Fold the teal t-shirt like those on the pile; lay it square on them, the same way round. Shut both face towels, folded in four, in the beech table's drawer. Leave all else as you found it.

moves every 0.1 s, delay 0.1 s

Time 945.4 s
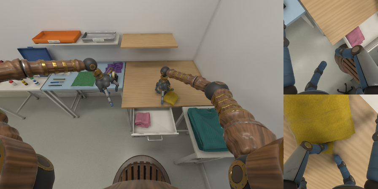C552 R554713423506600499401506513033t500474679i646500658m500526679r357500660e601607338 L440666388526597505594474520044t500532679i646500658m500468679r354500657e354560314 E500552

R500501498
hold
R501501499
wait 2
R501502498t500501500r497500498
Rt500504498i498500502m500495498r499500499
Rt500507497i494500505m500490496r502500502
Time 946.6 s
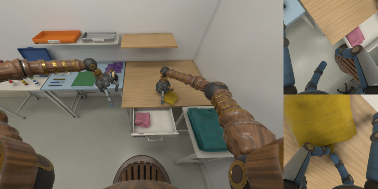C552 R554714422506600499401506513003t500487673i638500664m500509670r363500665e600607338 L440666388526597505594474520044t500532679i646500658m500468679r354500657e354560314 E500552

R501500499t500499501i492500505m500501502r508500505
R501500499t500498502i492500505m500503503r508500505
Rt500497502i492500505m500504503r508500505
R501500499t500497503i492500505m500505504r508500505
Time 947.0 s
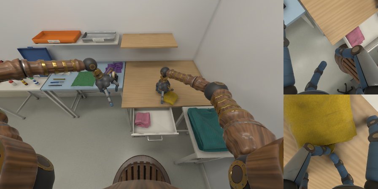C552 R554714423506600499401506513005t500486674i629500670m500510672r372500671e600608338 L440666388526597505594474520044t500532679i646500658m500468679r354500657e354560314 E500552

R501501499t500497503m500505503r506500503
Rt500496503i499500500m500505503r501500500
Ri505500497m500504502r495500496
Rt500495503i508500495m500503502r492500495
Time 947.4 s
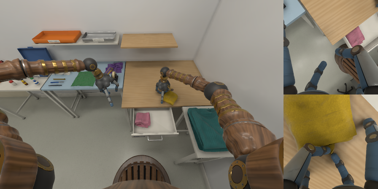C552 R554714423506600499401506513011t500486675i623500674m500516676r377500674e600608338 L440666388526597505594474520044t500532679i646500658m500468679r354500657e354560314 E500552

Rt500494503i511500493m500504502r489500493
Ri519500486m500505502r480500486
Rt500493504i516500488m500506503
R501501498t500495504i512500491m500503503
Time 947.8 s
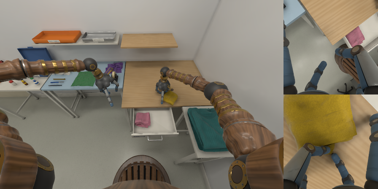C552 R554714423506600499401506513014t500484676i638500664m500517676r361500663e600607338 L440666388526597505594474520044t500532679i646500658m500468679r354500657e354560314 E500552

Rt500500501i502500498m500497499r499500499
Rt500506497i494500505m500488494r504500504
Rt500510495i491500508m500483491r508500507
Ri493500506r508500506
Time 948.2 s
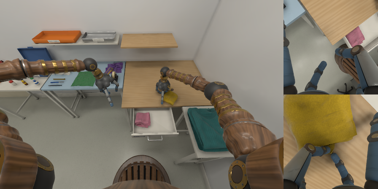C552 R554714423506600499401506513006t500486675i639500664m500512674r357500660e600607338 L440666388526597505594474520044t500532679i646500658m500468679r354500657e354560314 E500552

Rt500507496i495500504m500490494r510500508
Rt500509495i495500504m500487492r508500506
Ri496500503r508500505
Ri497500502r504500503
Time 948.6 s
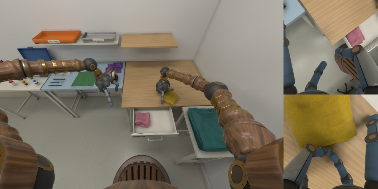C552 R554714423506600499401506513002t500488675i632500669m500509673r367500668e600607338 L440666388526597505594474520044t500532679i646500658m500468679r354500657e354560314 E500552

R500501499i498500501r502500501
Rt500512492m500483488r504500502
Rt500514491i499500501m500480486r502500501
Rt500517489i497500502m500476483r504500502
R500501498t500518488i496500502m500474481r505500502
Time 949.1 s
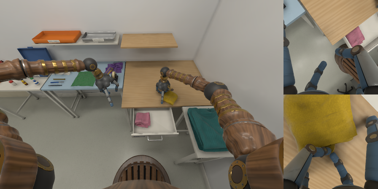C552 R554714423506600499401506513001t500488675i629500671m500509673r374500672e600608338 L440666388526597505594474520044t500532679i646500658m500468679r354500657e354560314 E500552

Ri499500501m500474480
Rt500519487i499500500r505500502
Ri498500501m500474479r506500503
Ri499500500r506500503
